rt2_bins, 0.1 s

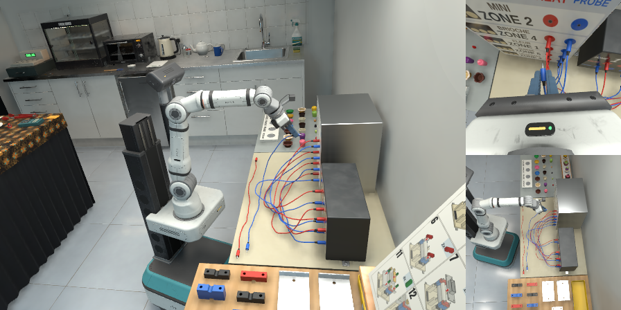R 573 191 253, 48 31 -82, 53 -85 -1, 11. Base. Camera 998 -1059 909, -45 75 -49, 88 46 -11

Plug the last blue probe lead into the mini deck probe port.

0 137 122 134 129 129 116 254 128 128 128
